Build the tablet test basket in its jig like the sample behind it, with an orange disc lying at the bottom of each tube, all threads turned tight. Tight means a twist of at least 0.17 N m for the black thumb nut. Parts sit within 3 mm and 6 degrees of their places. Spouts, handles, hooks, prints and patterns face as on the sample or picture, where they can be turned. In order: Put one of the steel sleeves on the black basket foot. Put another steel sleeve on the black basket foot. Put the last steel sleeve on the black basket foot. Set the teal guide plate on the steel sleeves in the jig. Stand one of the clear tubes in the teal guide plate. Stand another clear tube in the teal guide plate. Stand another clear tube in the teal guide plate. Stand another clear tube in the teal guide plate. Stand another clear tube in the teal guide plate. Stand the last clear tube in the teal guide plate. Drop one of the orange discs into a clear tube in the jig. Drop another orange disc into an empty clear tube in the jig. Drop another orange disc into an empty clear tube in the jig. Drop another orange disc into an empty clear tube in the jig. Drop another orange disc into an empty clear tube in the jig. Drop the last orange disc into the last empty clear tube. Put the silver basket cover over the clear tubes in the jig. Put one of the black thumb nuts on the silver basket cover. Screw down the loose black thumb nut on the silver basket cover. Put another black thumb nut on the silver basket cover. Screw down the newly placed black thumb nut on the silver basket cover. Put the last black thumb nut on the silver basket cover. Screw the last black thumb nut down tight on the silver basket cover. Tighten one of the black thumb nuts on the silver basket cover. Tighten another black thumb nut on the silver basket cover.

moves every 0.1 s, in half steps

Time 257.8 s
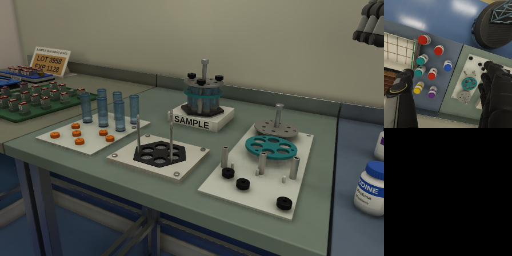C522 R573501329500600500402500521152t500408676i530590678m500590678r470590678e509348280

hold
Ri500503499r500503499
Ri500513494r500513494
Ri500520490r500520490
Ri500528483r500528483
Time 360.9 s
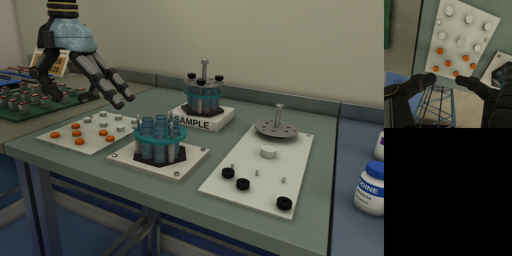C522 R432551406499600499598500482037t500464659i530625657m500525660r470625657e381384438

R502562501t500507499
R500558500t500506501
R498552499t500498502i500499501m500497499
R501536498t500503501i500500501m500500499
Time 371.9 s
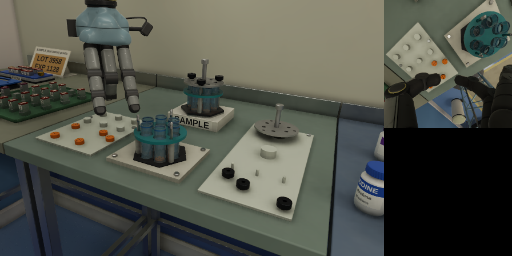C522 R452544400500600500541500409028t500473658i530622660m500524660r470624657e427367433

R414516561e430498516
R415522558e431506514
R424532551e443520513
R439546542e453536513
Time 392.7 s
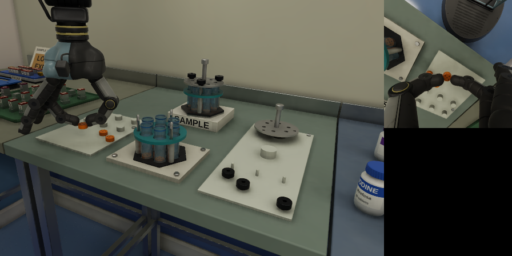C522 R442558395500600500400500492012t500479658i530606671m500515660r470606671e423384436

R581458493i500492505r500497502
R595464490
R597468491i500496502r500498501
R596468493r500500499e601456451
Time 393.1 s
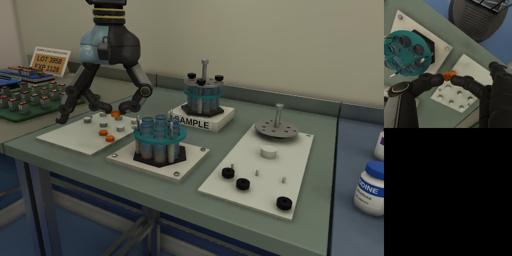C522 R462551393500600500400500492012t500479658i530599675m500515660r470603673e442373429

R597468491500502500500e596456447
R599468492i500499500r500498501
R597472491i500498500r500494503
R586484491
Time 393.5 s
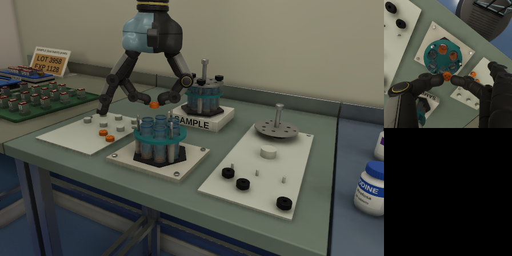C522 R483544391500600500400500493012t500479658i530597675m500515660r470600674e464364416

R570500493i500497501
R540522497r500496502
R515534500
R499524502
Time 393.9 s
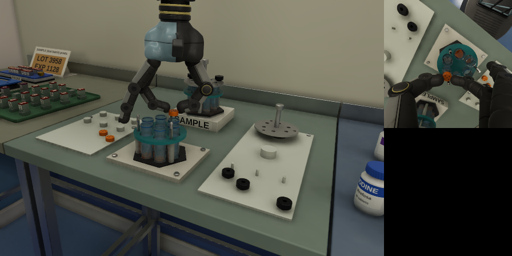C522 R491549390500600500400500493012t500479658i530595676m500515660r470596676e475365407

R499508502
hold
hold
R500504500
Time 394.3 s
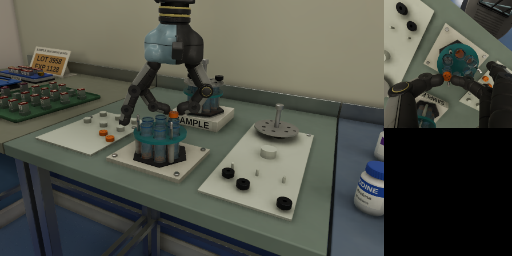C522 R491549391500600500400500493012t500479658i530595676m500515660r470596676e475367408

R500508500
R501510498
R501510498
R500508500
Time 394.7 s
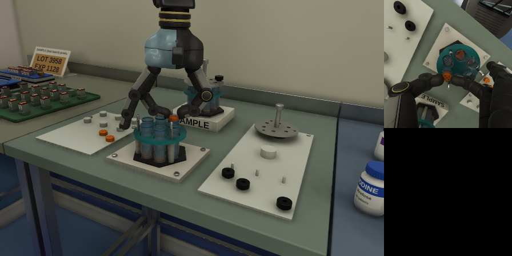C522 R491552390500600500400500493012t500479658i530595676m500515660r470596676e475369408

hold
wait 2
Rt500504498m500494497
Rt500501499m500498499
Rt500499500m500501500
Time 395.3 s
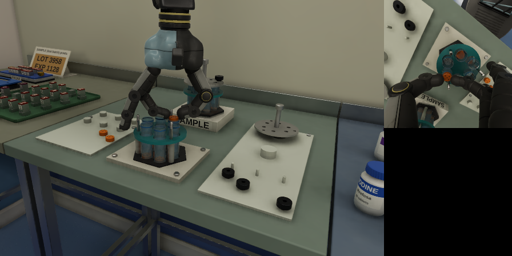C522 R491552391500600500400500493013t500479658i530595676m500515660r470596676e475369409

hold
Rt500499500m500502500
Rt500497500i500511494m500505500r500511494
Rt500494500i500517491m500508500r500517490
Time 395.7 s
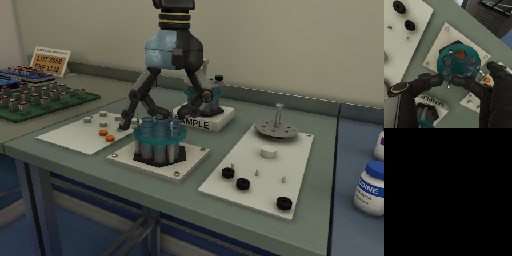C522 R491552391500600500400500493016t500478658i530597675m500517660r470597675e475369409

Ri500517490m500507500r500518489
Ri500515490r500516489
Rt500499500i500513490r500513490
Ri500510492r500509492
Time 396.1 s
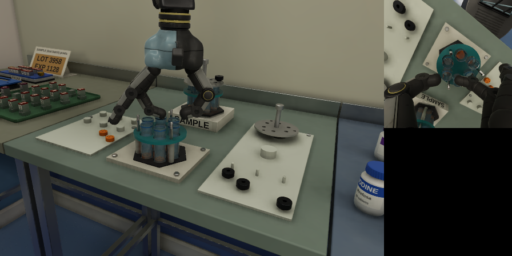C522 R491552391500600500400500493027t500473658i530617663m500524660r470619662e475369409

Ri500507495r500506495
R500496500i500504497
R500480500
R495464502
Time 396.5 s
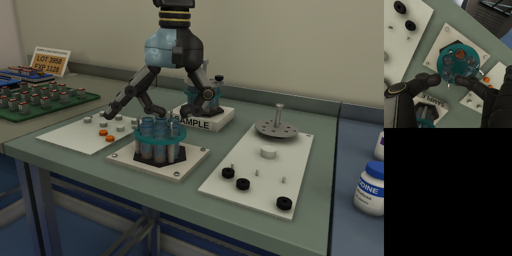C522 R491550391500600500400500493027t500473658i530624657m500524660r470625657e475368408

R474464511500504500500
R449478522500508500500
R426502532500512500500
R410522538500514500500
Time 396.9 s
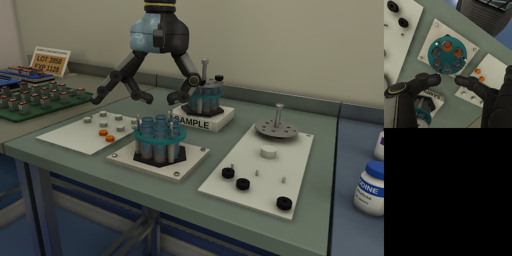C522 R481546395500600501400500498027t500473658i530624657m500524660r470625657e466363414

R404532538500516500500
R405532540500516500500
R406534539500516500500
R408534539500516500500
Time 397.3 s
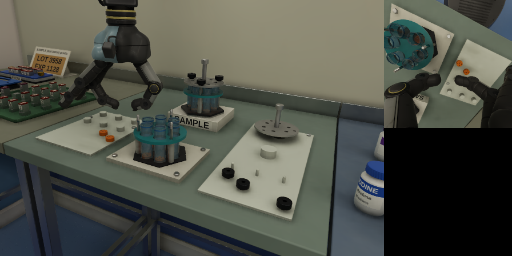C522 R461553403500600500401500511027t500473658i530624657m500524660r470625657e447371426

R421542532500512500500
R442550525500510500500
R466550514
R486542507
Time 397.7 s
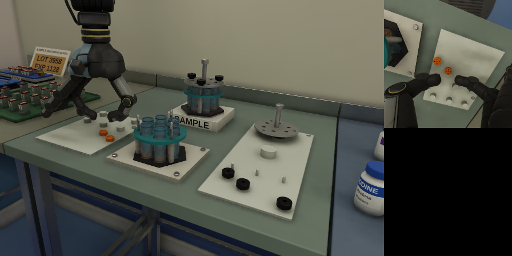C522 R448563409500600500402500519027t500473658i530625657m500524660r470625657e435381432

R496526500
hold
hold
hold
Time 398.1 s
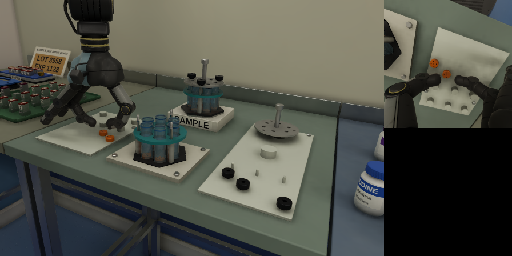C522 R447566409500600500402500518027t500473658i530625657m500524660r470625657e435384433

R504506502
R504512502
R502516501
R502516501
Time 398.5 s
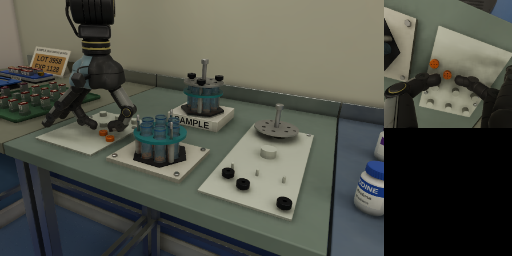C522 R447568409500600500402500518027t500473658i530625657m500524660r470625657e436386432

hold
hold
R501500498
hold
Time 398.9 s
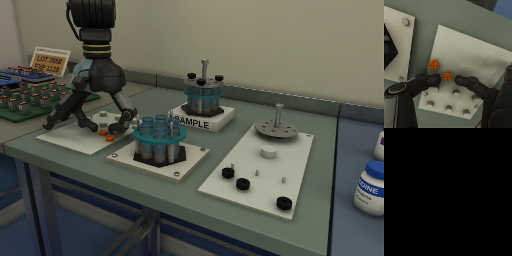C522 R448569409500600500402500518027t500473658i530625657m500524660r470625657e436387432

R500500500
hold
Rt500504500m500497500
Rt500505500m500495500
Rt500505500
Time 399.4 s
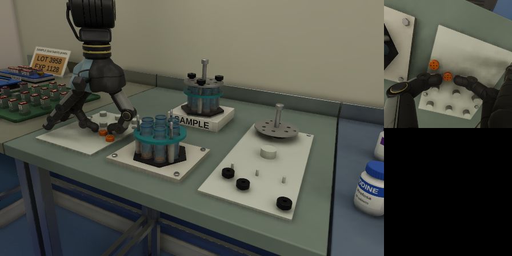C522 R448569409500600500402500518021t500477658i530625657m500521660r470625657e436387432

Rt500504500m500495500
Rt500503500m500495500
Rt500503500m500495500
Rt500504500m500495500
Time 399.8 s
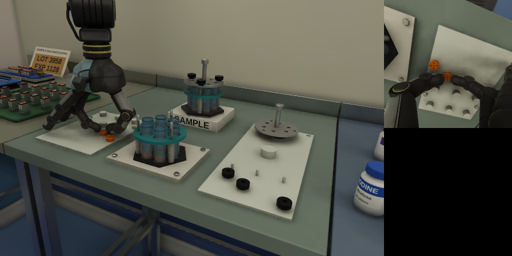C522 R448569409500600500402500518013t500480658i530625657m500516660r470625657e436387432

Rt500501499m500499500
Ri500499501m500497498r500499501
Rt500502497i500494505m500494496r500494505
Rt500504497i500493506m500492496r500493506
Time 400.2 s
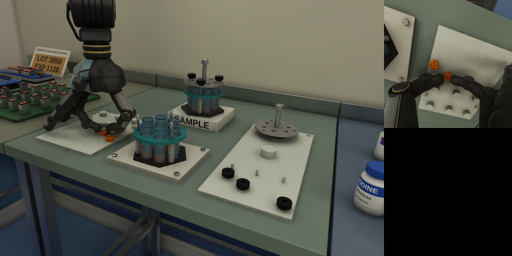C522 R448569409500600500402500518013t500479658i530621660m500515660r470622660e436387432

Ri500492506r500493506
R500490500t500505498i500492506r500492506
R501474498i500492506r500492506
R513460490i500492505r500492506
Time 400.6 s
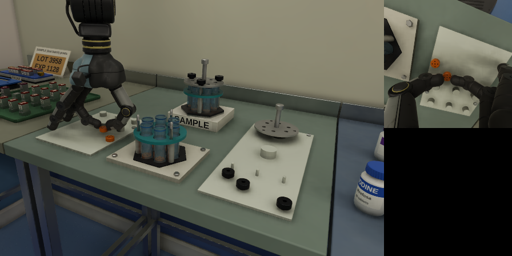C522 R448567409500600500402500518013t500479658i530613666m500515660r470614666e436385432

R533452477i500492505r500492505
R554450464t500505497i500492505r500492505
R567450454499502502500i500492505
R573450450i500492505r500494503
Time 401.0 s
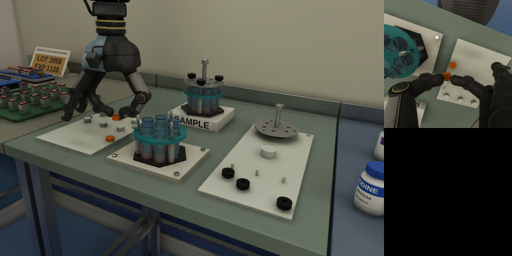C522 R458556402500600500402500519013t500479658i530604672m500515660r470605672e446375427

R575450451e570454458
R572454452e563458457
R567460454i500499500r500496502e568462451
R554480464e556480460
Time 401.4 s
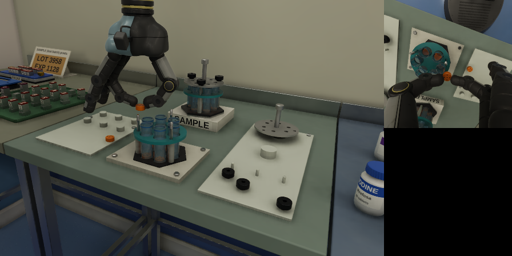C522 R473546392500600500402500519013t500479658i530598675m500515660r470600674e461365418

R528512479r500496502e529512484
R508526497i500498501e506526502
R499516502e498518506
Re499502502
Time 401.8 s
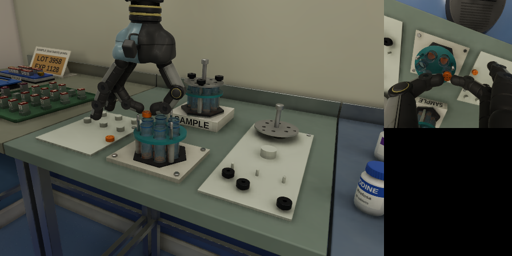C522 R477549390500600500402500519013t500479658i530596676m500515660r470596676e465368416

hold
hold
R500504504
R502506505
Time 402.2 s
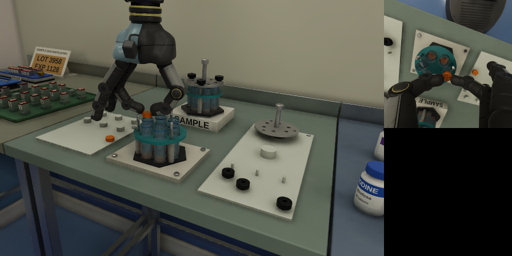C522 R477550390500600500402500519013t500479658i530596676m500515660r470596676e465368416

R502510501
R503512499
R500508500
hold
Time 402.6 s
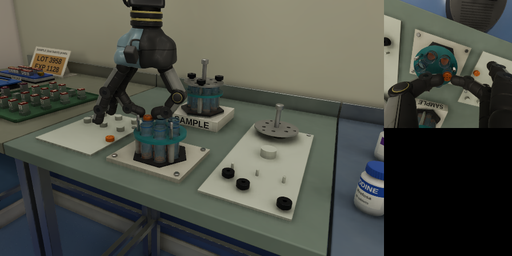C522 R478552390500600500402500519013t500479658i530596676m500515660r470596676e465370416

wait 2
Rt500503498m500496498
Rt500499500m500499500
Rm500501500
Rt500499500
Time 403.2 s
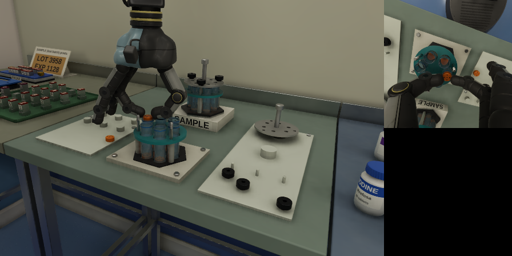C522 R478552390500600500402500519013t500479658i530596676m500515660r470596676e465370416

Rt500498500m500502500
Rt500496500i500514492m500506500r500514492
Rt500494500i500517490m500508500r500520488
Rt500496500i500516490r500520487
